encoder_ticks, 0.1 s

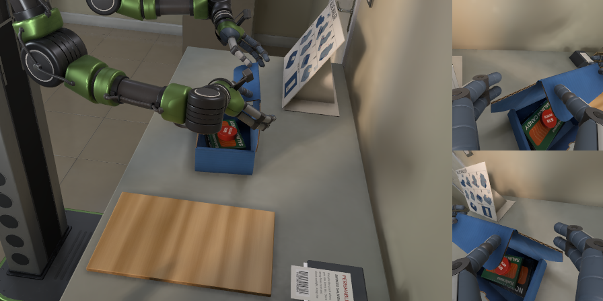R joints 14 14 77 78 -97 30, 637 -141 218, 62 61 -48, 57 -78 -25, 78, tips 0 -49 145, 12 47 147, -12 46 147. L joints 10 3 90 78 -83 36, 614 117 219, 73 -49 -48, -41 -87 26, 78, tips 0 49 145, 12 -46 147, -12 -47 147. Torso joints 817. Base. Camera 642 -1070 757, -6 81 -59, 99 13 7
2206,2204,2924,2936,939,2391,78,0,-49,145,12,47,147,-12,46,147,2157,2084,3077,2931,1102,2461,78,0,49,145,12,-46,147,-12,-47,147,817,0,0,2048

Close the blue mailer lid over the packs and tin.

2188,2125,3045,2938,1078,2611,59,0,-37,145,12,35,147,-12,42,147,2121,2021,3162,2915,1258,2667,58,0,37,145,12,-34,147,-12,-41,147,817,0,0,2048
